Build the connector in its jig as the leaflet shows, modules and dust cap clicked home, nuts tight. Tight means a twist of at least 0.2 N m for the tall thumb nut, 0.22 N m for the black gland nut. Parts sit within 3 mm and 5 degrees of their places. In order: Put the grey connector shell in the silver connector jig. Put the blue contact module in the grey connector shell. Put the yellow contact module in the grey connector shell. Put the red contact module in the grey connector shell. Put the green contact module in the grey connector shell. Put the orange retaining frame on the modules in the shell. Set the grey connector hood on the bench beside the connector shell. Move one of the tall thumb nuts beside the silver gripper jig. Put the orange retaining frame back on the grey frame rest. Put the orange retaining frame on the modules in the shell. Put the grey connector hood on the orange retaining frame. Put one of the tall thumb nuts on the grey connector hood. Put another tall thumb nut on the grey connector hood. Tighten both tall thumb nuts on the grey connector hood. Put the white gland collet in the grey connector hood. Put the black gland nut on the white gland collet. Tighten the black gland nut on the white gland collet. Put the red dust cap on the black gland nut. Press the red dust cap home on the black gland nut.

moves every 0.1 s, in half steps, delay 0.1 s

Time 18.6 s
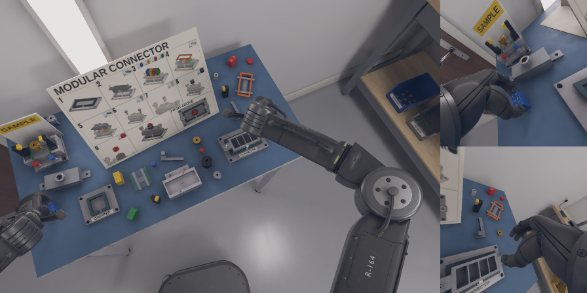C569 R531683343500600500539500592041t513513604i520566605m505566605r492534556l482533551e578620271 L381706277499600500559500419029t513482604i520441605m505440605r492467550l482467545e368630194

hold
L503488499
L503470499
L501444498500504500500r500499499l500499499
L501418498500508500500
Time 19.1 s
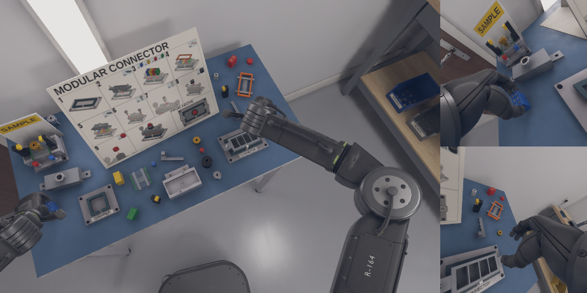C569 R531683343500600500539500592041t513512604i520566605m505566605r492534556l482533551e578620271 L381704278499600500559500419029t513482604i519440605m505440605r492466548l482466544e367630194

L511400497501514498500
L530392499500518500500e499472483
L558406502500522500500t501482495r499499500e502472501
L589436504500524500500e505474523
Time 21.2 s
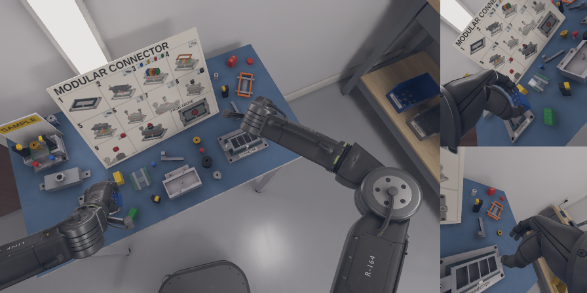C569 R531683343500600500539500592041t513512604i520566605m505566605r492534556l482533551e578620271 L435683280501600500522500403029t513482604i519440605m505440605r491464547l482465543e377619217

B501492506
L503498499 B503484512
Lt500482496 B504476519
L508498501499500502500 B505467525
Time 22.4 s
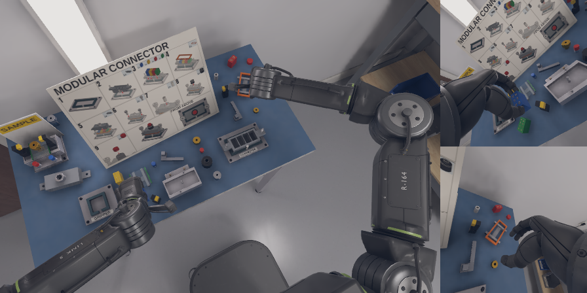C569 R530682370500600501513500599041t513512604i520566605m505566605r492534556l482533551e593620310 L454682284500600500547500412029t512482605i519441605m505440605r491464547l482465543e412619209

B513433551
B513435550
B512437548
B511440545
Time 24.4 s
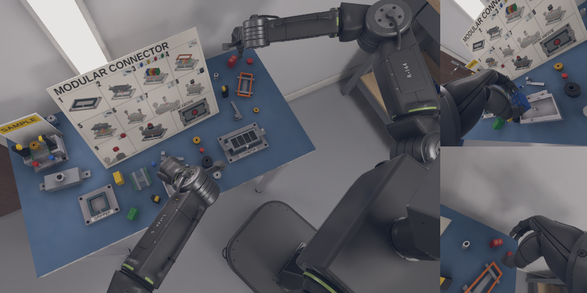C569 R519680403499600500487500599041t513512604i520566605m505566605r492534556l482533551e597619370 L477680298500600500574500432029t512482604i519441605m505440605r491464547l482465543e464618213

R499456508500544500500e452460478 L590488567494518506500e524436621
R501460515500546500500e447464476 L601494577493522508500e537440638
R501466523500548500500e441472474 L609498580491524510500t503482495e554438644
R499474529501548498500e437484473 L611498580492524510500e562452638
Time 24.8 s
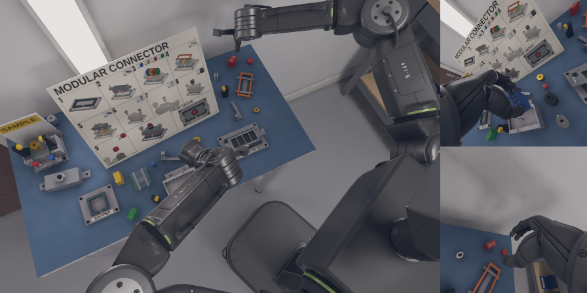C569 R519673405499600500513500599041t513512604i520566605m505566605r492534556l482533551e590612367 L491678309496600496566500425029t512482604i519441605m505440605r491464547l482465543e467608231

R497486535501546498500e432496471 L609498580492524510500e568466632
R496498537501546498500e424504469 L607500579494524511500e574478621
R498512533500546500500e419514465 L604514576495524509500e575496613
R498524527502544501500e419526463 L595530569495524509500e570514603
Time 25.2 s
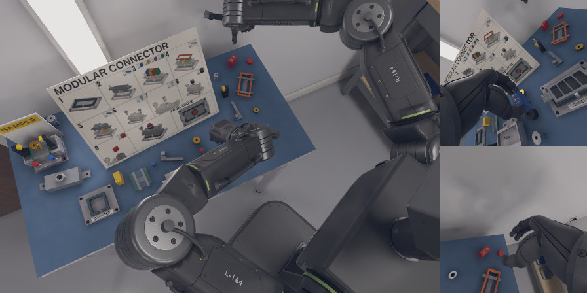C569 R518671411500600499540501592041t513512604i520566605m505566605r492534556l482533551e580609362 L509678323489599492555500416029t514482604i519440606m505440605r491464547l482465543e478601254

R496548518502536501500e432544471 L572552549496522507500e552534580
R498572508502526501500 L545566529498518508500e533544559
R497588501 L521570513499512504500e517548539
R501592498 L508564502
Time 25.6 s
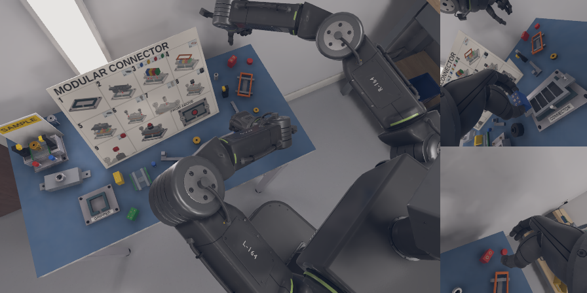C569 R518681415500600499558501582041t513512604i520566605m505566605r492534556l482533551e568615357 L520687332483598491545499411029t514482604i519440606m505440605r491464547l482465543e489605269

R501582496 L503548499502504501500
R504568495 L501534496
R501550496
R501534496 L499508496
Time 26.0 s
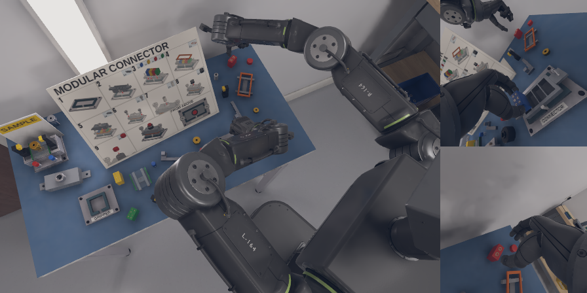C569 R517694415500600499559501581041t513512604i520566605m505566605r492534556l482533551e566624357 L521695332482598491542500409029t514482604i519440606m505440605r491464547l482465543e490611273

R501518496
hold
hold
R501498496500502500500 L501498498t500482495m500508497
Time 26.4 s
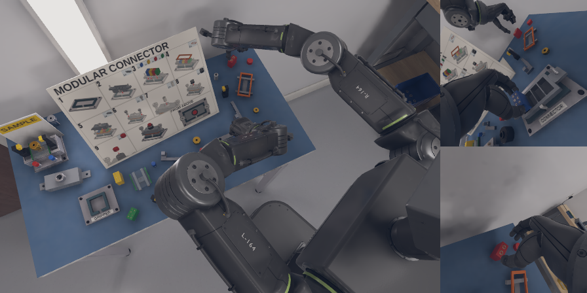C569 R517698415500600500559500581041t513512604i520566605m505566605r492534556l482533551e565628357 L521696332482598492542500409029t514482604i519440606m505440605r491464547l482465543e490612273

hold
hold
hold
hold
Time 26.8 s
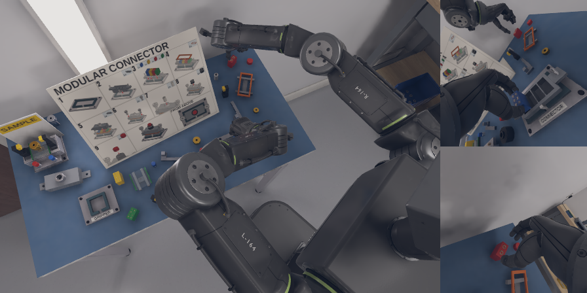C569 R517698415500600499559501580041t513512604i520566605m505566605r492534556l482533551e564628357 L521696332482598492542500409029t513482604i520441606m506440605r491464547l482465543e490612273

hold
hold
R502498494 L499498496
hold
R502496494
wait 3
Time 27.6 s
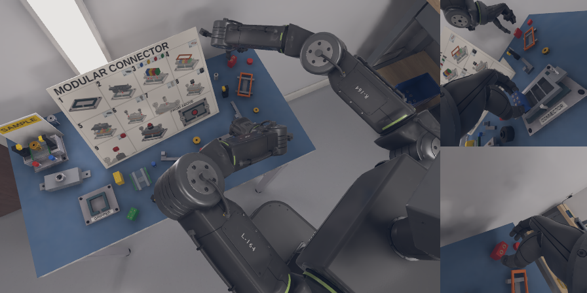C569 R517698415500600500559501580041t513512604i520566605m505566605r492534556l482533551e565628357 L520696332482598492542500409029t513482604i520441606m506440605r491464547l482465543e489612273

L497498497502498501500t501486497i500507498m499506498
L496496494504498501500t500495499i500502499m500502499
L492498493t500501500i500499500m500499500
L490498491
L492502493502500501500
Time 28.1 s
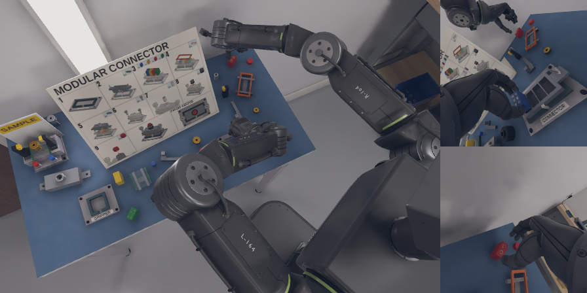C569 R517698415500600499559501580041t513512604i520566605m505566605r492534556l482533551e565628357 L520696332482598493543502410031t513483604i520440605m506439605r491464547l482465543e489612272

L496504494
L499506497m500501500
L501506498
L503504499501500496500t500498500
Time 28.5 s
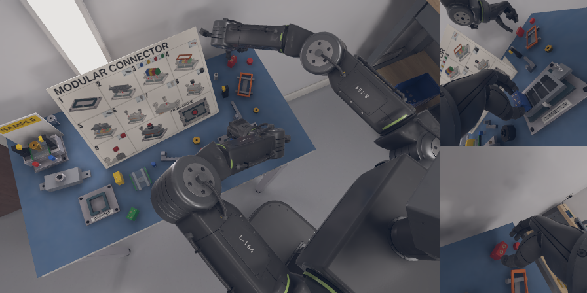C569 R517698415500600499559501580041t513512604i520566605m505566605r492534556l482533551e565628357 L519697331481598494543502410033t513484604i520439606m506439605r491464547l482465543e488612272

L503502499504500493500
L497500495507500485500t500495499i500503499m500503499r501502508l501502507e468520475
L494500494511500480500t501487498i499507499m500506498r500502506l501502506e454536462
R501498496 L490502492512500477500t502475493i499513497m499512496r500501503l500501503e448542454
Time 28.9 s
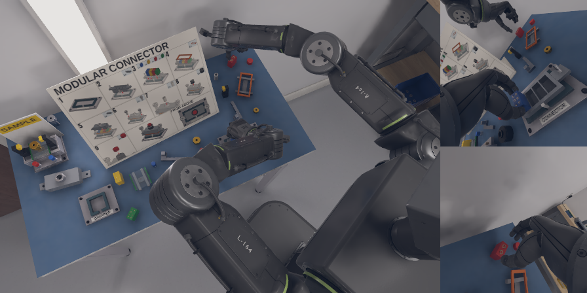C569 R517698415500600499559501580041t513512604i520566605m505566605r492534556l482533551e565628357 L519697331485599495543502410032t513484604i520439605m506439605r491465549l482466544e486614270

L490504492511500478500t504463485i498519494m499518493r500499498l500500498e457544459
L492504493507500484500t504462483i498520493m499519492r500500498e467538466
L496506494506500489500t504461482i498521493m499520492r500500498l501499498e476536475
L497510497r500500498l501499498
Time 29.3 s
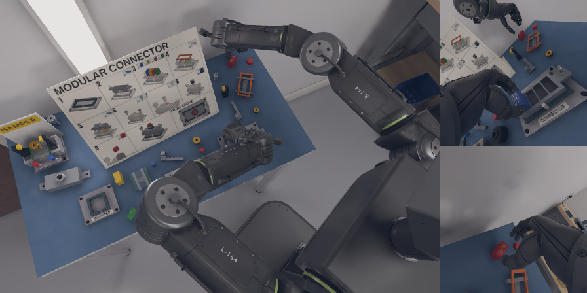C569 R517698415500600499559501580041t513512604i520566605m505566605r492534556l482533551e565628357 L518698331497600501544502410028t513481604i520441605m505440605r492466551l482467546e479620263

L499514497
L499518497i497521493r500499498l500500498
L499522497
L501522498
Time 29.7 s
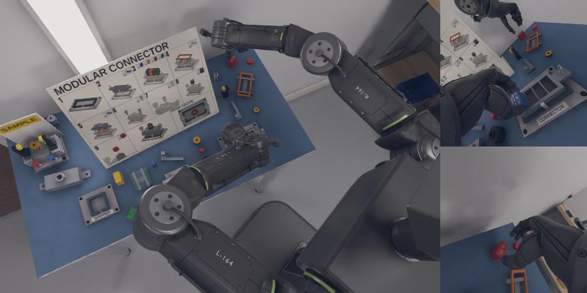C569 R517698415500600500559501580041t513512604i520566605m505566605r492534556l482533551e565628357 L517700330500600503544502410028t512481604i520441605m505440605r492465549l482466544e477624262

L501520498r500499498l500499499
L499522497
L499522497
hold
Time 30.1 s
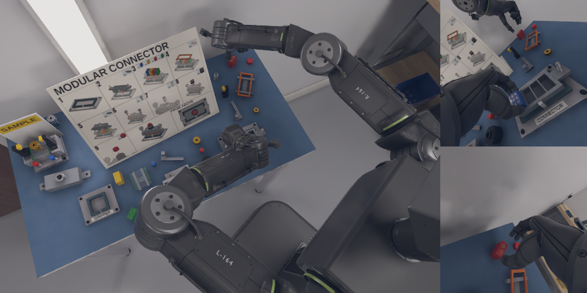C569 R517698414500600500559500581041t513512604i520566605m505566605r492534556l482533551e564628357 L518702330500600503544503410028t512481604i520441605m505440605r492464547l482465543e477626262

L499514496
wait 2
L499508497
L499502497t503470488i498516495m500515494
Lt501489498i499506499m500506499
L499502496t500501500i500499500m500499500
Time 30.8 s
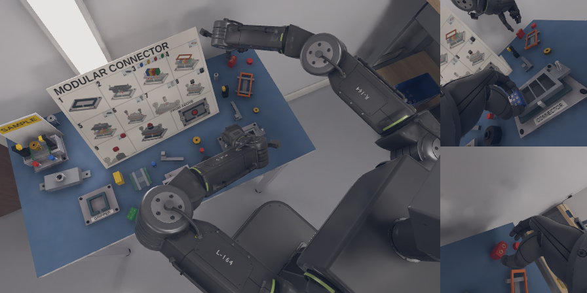C569 R517698415500600500559501581041t513512604i520566605m505566605r492534556l482533551e564629356 L517702331500600503544502410028t512481604i520441605m505440605r492464547l482465543e477626262

Li500498500
Lt500501500i500498500m500498500
Lt500501500i500498500m500498500
Lt500506500i500495500m500495500r500501501l500500501
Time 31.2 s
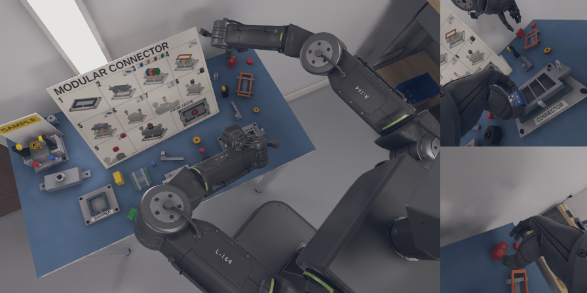C569 R517698415500600499559501580041t513512604i520566605m505566605r492534556l482533551e565628357 L517702330500600503544502410033t513483604i520438605m505438605r492464547l482465543e477626262

Lt500506500i500494500m500493500r500502503l501502502
Lt500504500i500496500m500496500r500501505l500502504
Lt500501500i501500500m501500500l500501503
L501496498t500499500i500501500m500502500r500500502l500500502
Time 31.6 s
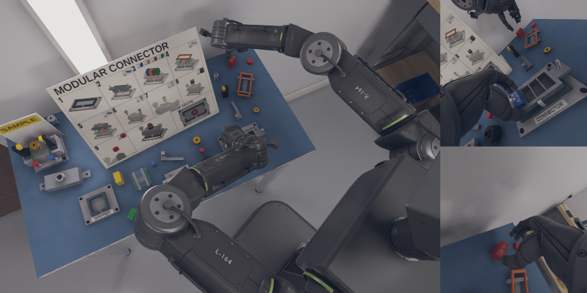C569 R517698415500600499559501580041t513512604i520566605m505566605r492534556l482533551e565628357 L517703330500600502544502410044t512489604i520433605m505432605r492466550l482467545e477626262

L501484498r500500502l500500501
L499470497l500500501
L487454494r500500502l500500501
L468444488r500500502l500500501e485456468
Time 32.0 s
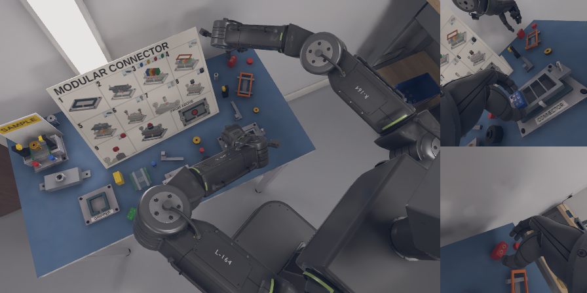C569 R517698415500600499559501580041t513512604i520566605m505566605r492534556l482533551e565628357 L517701330500600502544502410041t512488604i520434605m505434605r492466553l482467547e477625261

L436452477l500500501
L406468467l500500501
L385484460498500499500r500500501l501500502
L375492457498502499500e462486403
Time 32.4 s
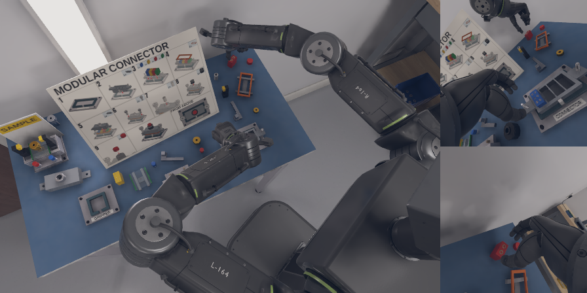C569 R517698415500600499559501580041t513512604i520566605m505566605r492534556l482533551e565628357 L508693328500600503544502410041t513488604i520434605m505434605r492466555l482467548e472619253

L371496456e470486406
L371498456
L373498457
L373498457497502501500
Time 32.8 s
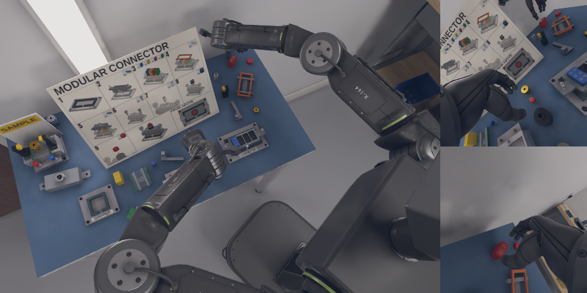C569 R517698415500600500559500580041t513512604i520566605m505566605r492534556l482533551e565628357 L486692320500600502543501410041t513488604i520434605m505434605r492466555l482467550e466617236

L373498457e488512429
L371498456
L371500456e493520445
L373498457e495524452
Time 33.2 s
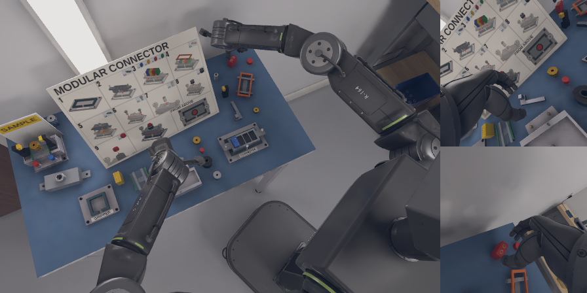C569 R517698415500600500559500580041t513512604i520566605m505566605r492534556l482533551e565628357 L464692313500600501542500409041t513488604i520434605m505434605r492466555l482467550e464618223

L375498457499502502500
L378498460
L390500462
L403504468
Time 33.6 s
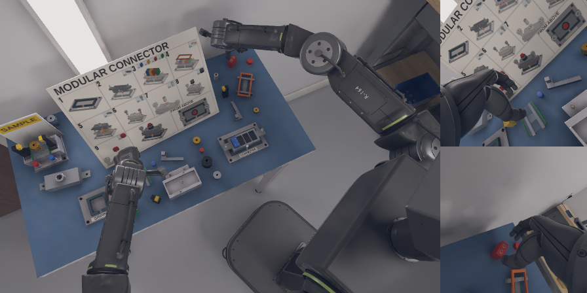C569 R517698415500600500559500580041t513512604i520566605m505566605r492534556l482533551e565628357 L443692306500600500541500409041t513488604i520434605m505434605r492466555l482467550e463621215

L426512474
L447522481
L472528489
L489526496
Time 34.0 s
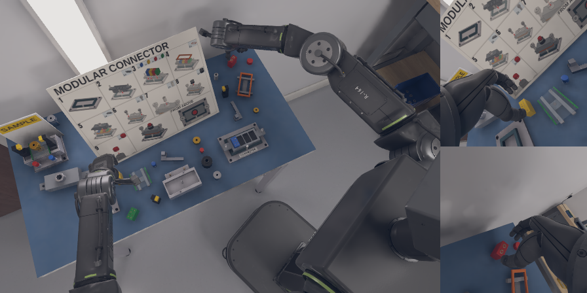C569 R517698415500600500559500580041t513512604i520566605m505566605r492534556l482533551e565628357 L428694301500600500541500409041t513488604i520434605m505434605r492466555l482467550e463625214

hold
L503506499
L504502499500500500500
hold
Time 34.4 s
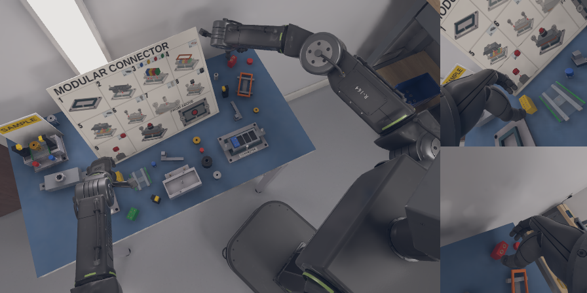C569 R517698415500600500559500580041t513512604i520566605m505566605r492534556l482533551e565628357 L426698301500600500541500409041t513488604i520434605m505434605r492466555l482467550e463627215

hold
L503498499
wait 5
L506498502
hold
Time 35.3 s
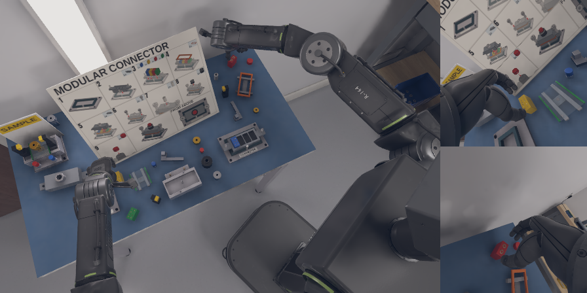C569 R517698415500600500559500580041t513512604i520566605m505566605r492534556l482533551e565628357 L426698301500600500541500409041t513488604i520434605m505434605r492466555l482467550e463627215

hold
hold
hold
L504508499
L504518499
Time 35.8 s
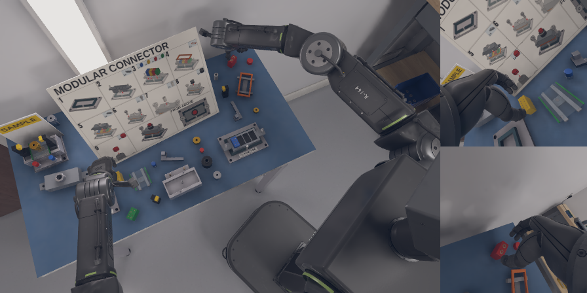C569 R517698415500600500559500580041t513512604i520566605m505566605r492534556l482533551e565628357 L427698301500600500541500409041t513488604i520434605m505434605r492466555l482467550e463627215

L504526499498502499500e499510516
L503528499e501508517
L503526499e500512513
L503522499t500497500i500503500m500503500e501512511
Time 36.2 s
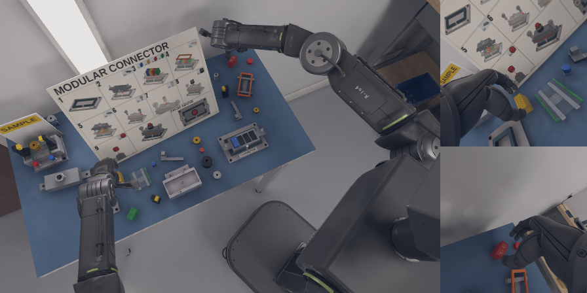C569 R517698415500600500559500581041t513512604i520566605m505566605r492534556l482533551e564628357 L427702301500600499540499408041t513488604i520434605m505434605r492466555l482467550e463628216

L503514499t500495500i500505500m500505500
L503510499i500505500m500505500
Lt500496500i500505500m500505500
Lt500496500i500505500m500505500
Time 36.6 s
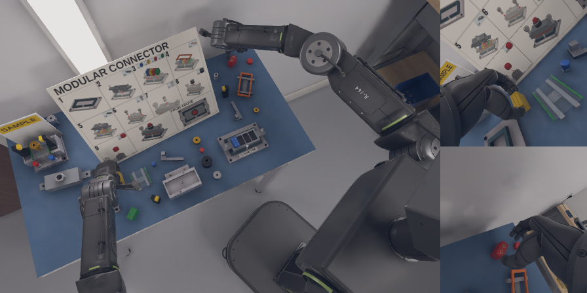C569 R517698415500600500559500580041t513512604i520566605m505566605r492534556l482533551e565628357 L427705301500600499540499408033t513484604i520438605m505438605r492466555l482467550e463630217

Lt500499500i500501500m500501500
Lt501493499i500503499m500503499r500500499
Lt501485497i499506499m500506498r500500497l500500498
Lt502481495i499508498m500508497
hold
Lt501481495i499510498m500510497r500500498l501500498
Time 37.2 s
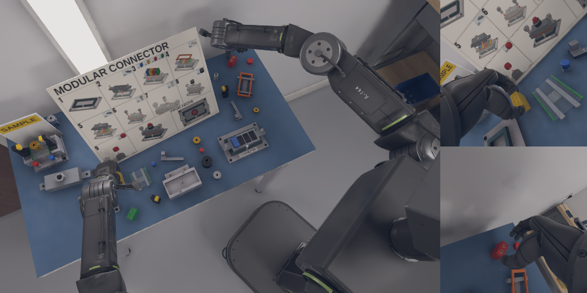C569 R517698415500600500559500580041t513512604i520566605m505566605r492534556l482533551e565628357 L427705301500600499540499408029t513482604i520440605m505440605r492466553l482467548e463630218

L504488499r500500498
L504470499r500500498l500500498
L510444501r500500498l500500498
L522420505499500502500
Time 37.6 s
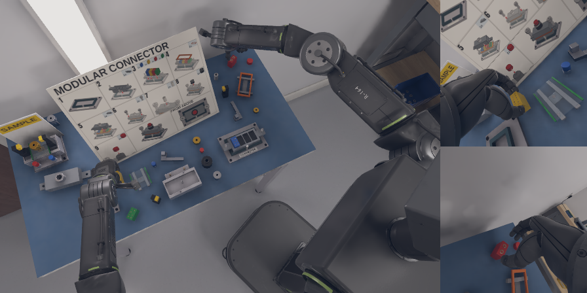C569 R517698415500600500559500580041t513512604i520566605m505566605r492534556l482533551e565628357 L427703301500600500540499408029t513482604i520440605m505440605r492466551l483467546e463629217

L546414513499500504500r500500498l500500498
L580432524498500506500
L609458533498498508500e505456516
L624480540496498507500r499499499l500499499e505464531
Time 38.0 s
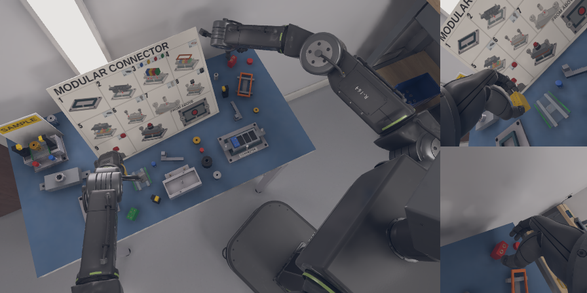C569 R517698414500600500559500580041t513512604i520566605m505566605r492534556l482533551e565628357 L435690304498600499540500408029t513482604i520440605m505440605r492466549l482467544e463622214

L631492543496500507500e504474546
L633496543496500505500
L633498543498500506500
L631498543498498506500r500499499l500499499
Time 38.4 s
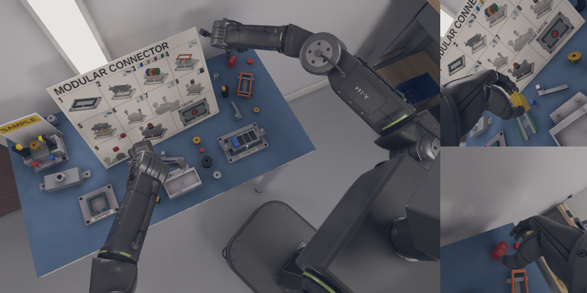C569 R517698415500600500559500580041t513512604i520566605m505566605r492534556l482533551e565628357 L457689311493600496541499409029t513482604i520440605m505440605r491465548l482466543e464617220

L632500541498498506500e512494580
L634500542498500508500e518492592
L631500543498500508500e526494601
L633498543496500505500e533496605
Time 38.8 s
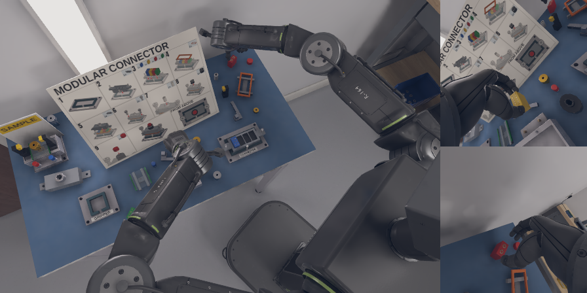C569 R517698415500600500559500580041t513512604i520566605m505566605r492534556l482533551e565628357 L479689319489599495542500409029t513482604i520440605m505440605r491464547l482465542e466616233

L631498543496500505500e541498608
L632498541496500505500e553500614
L630500540498500508500
L628500540498500506500e570502609
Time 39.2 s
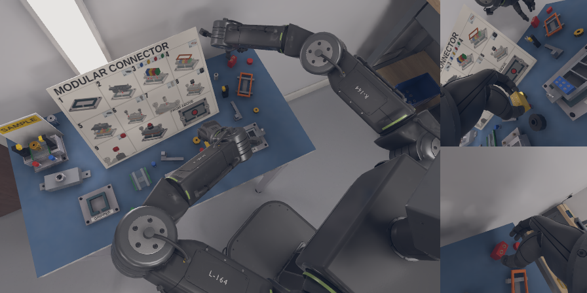C569 R517698415500600500559500580041t513512604i520566605m505566605r492534556l482533551e565628357 L501689326486599493542499409029t513482604i520440605m505440605r491464547l482465542e472615251

L620500537498500506500e580486602
L609502533e581478587
L585512524e574484570
L553528513e546512547
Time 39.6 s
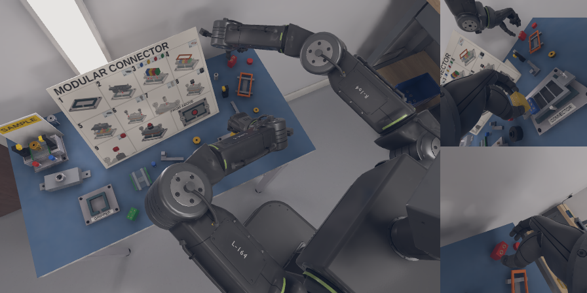C569 R517698415500600499559501580041t513512604i520566605m505566605r492534556l482533551e565628357 L521689333482598491542500409029t513482604i520440605m505440605r491464547l482465542e485613269

L525534506e515534524
L508534501e497546510
L501524498e494540504
hold
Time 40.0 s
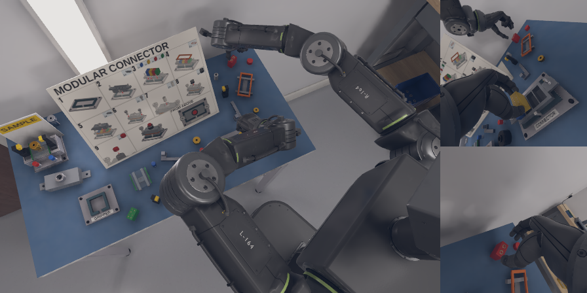C569 R517698415500600499559501580041t513512604i520566605m505566605r492534556l482533551e565628357 L526695335482598491542499409029t513482604i520440605m505440605r491464547l482465542e490616275

hold
hold
hold
hold
hold
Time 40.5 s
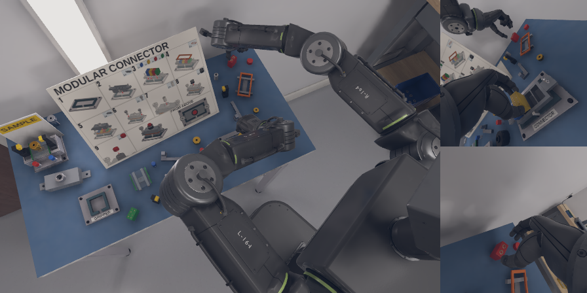C569 R517698415500600499559501580041t513512604i520566605m505566605r492534556l482533551e565628357 L526696335482598491542500409029t513482604i520440605m505440605r491464547l482465542e489619275

hold
hold
hold
L497498495499500502500
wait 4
L496498494t500491498i500505499m500505498
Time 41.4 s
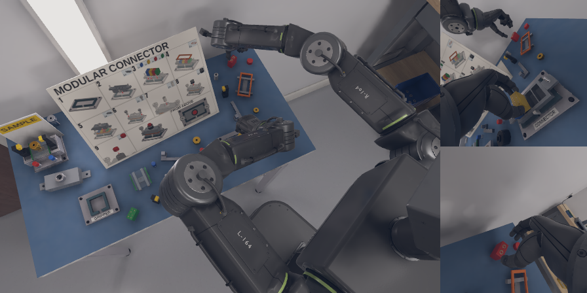C569 R517698415500600499559501580041t513512604i520566605m505566605r492534556l482533551e565628357 L525696334482598491542500409029t513482604i520440605m505440605r491464547l482465542e489619275

L490500492503502499500t499500500i500501500m500501500
L490502492t500501500i500499500m500499500
L494504494
L499506496
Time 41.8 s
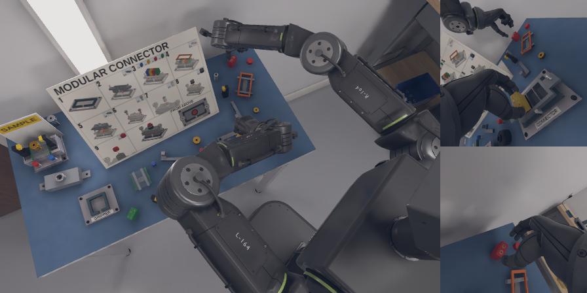C569 R517698415500600499559501580041t513512604i520566605m505566605r492534556l482533551e565628357 L524696334482598492541500409032t512484605i520439606m505439606r491464547l482465542e488619273

L501506498
L503504499501500496500t500498500m500501500
L503502499502500492500i500501500
L497500495507500485500
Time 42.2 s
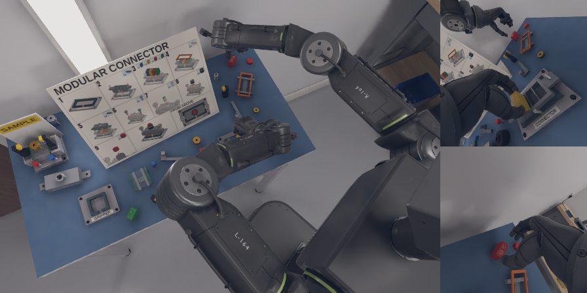C569 R517698415500600499559501580041t513512604i520566605m505566605r492534556l482533551e565628357 L524697334483598492541500409032t513484604i520439606m505439606r491464547l482465542e488620273

L494500494509500480500t501493499i500504499m500504499r500502508l501502507
L490500492511500478500t502477494i499512497m500512496r500502506l501502506
L490502492511500480500t504464486i498519494m499518492r500500503l500501503
L492504493507500484500t504462482i498519494m499521491r500500498l500500498
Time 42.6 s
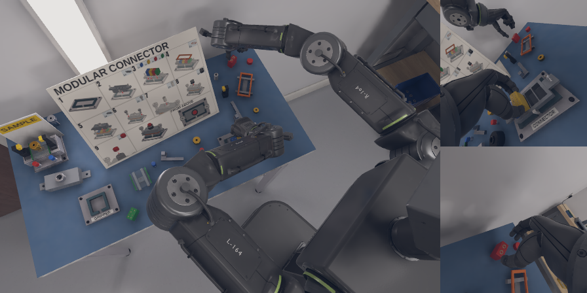C569 R517698415500600499559501580041t513512604i520566605m505566605r492534556l482533551e565628357 L523697333494600497541500409028t513481604i520441605m506440605r492466553l482467548e483622269

L496508494506500489500t504461482i498520494
L497512497r500500498l501499498
L497518497i497514495m500522491r500500498l501499498
L496524499i497510496r500499498
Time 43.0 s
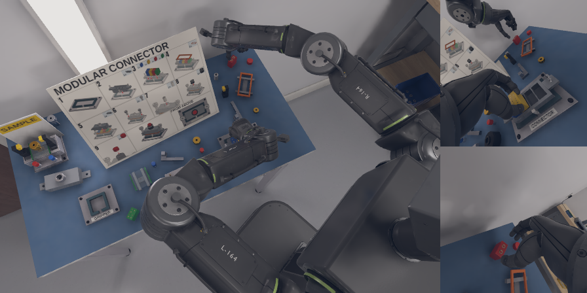C569 R518698415500600500559501580041t513512604i520566605m505566605r492534556l482533551e565628357 L523698333500600501541501409022t513479604i521448604m505439605r492466550l482466545e480624266

L496530499
L496534499i497513495m499521492r500499498l500499499
L494538498
L494536498
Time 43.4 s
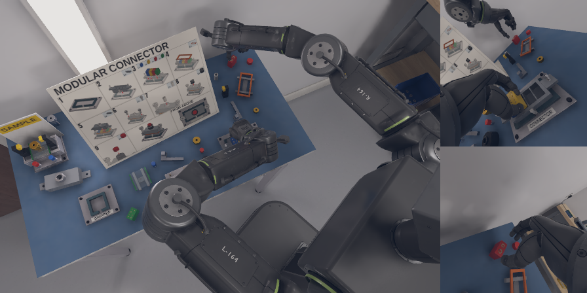C569 R518698414500600500559501581041t513512604i520566605m505566605r492534556l482533551e564629356 L523699333500600501541501409021t513478604i520451603m506438605r492465548l482465544e480625266

L492534498e504512506
Le504514506
Li499505498r500499499l500500499
hold
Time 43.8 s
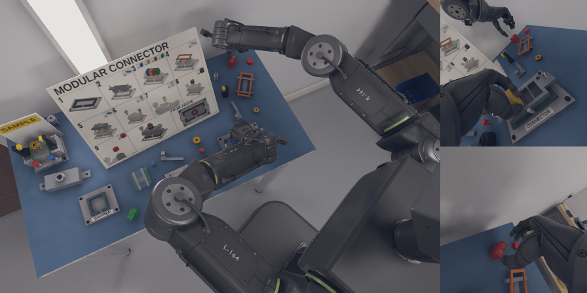C569 R518698414500600500559501581041t513512604i520566605m505566605r492534556l482533551e564629356 L524701333500600501541501409018t513478604i519455601m505438604r492465547l482465543e480626266

hold
hold
L490526499
L490530499
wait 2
